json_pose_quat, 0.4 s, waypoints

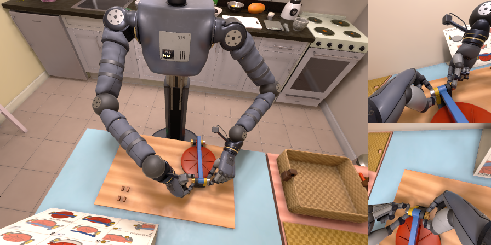R 539 111 71, -56 62 -55, 71 3 -70, 8, tips 15 30 125, 16 63 125, 7 44 66, -9 40 58, -21 39 53. L 530 182 73, 34 -49 -80, -93 -3 -37, 7, tips 15 -31 124, 16 -63 126, 7 -44 64, -10 -42 57, -22 -41 52. Camera 811 55 770, -64 1 -77, -5 100 5
{"right": {"position": [0.539, 0.111, 0.071], "rotation": [0.475, -0.696, -0.537, 0.035], "gripper": 0.008, "thumb": [0.015, 0.030, 0.125], "index": [0.016, 0.063, 0.125], "middle": [0.007, 0.044, 0.066], "ring": [-0.009, 0.040, 0.058], "little": [-0.021, 0.039, 0.053]}, "left": {"position": [0.530, 0.182, 0.073], "rotation": [0.046, 0.648, -0.694, 0.310], "gripper": 0.007, "thumb": [0.015, -0.031, 0.124], "index": [0.016, -0.063, 0.126], "middle": [0.007, -0.044, 0.064], "ring": [-0.010, -0.042, 0.057], "little": [-0.022, -0.041, 0.052]}}

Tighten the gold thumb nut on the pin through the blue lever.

{"right": {"position": [0.537, 0.110, 0.070], "rotation": [0.334, -0.682, -0.636, -0.139], "gripper": 0.013, "thumb": [0.015, 0.027, 0.125], "index": [0.016, 0.065, 0.125], "ring": [-0.009, 0.040, 0.059], "little": [-0.021, 0.039, 0.054]}, "left": {"position": [0.534, 0.183, 0.072], "rotation": [0.219, 0.707, -0.656, 0.148], "gripper": 0.009, "thumb": [0.015, -0.030, 0.124], "index": [0.015, -0.063, 0.125], "ring": [-0.010, -0.042, 0.058], "little": [-0.022, -0.041, 0.053]}}
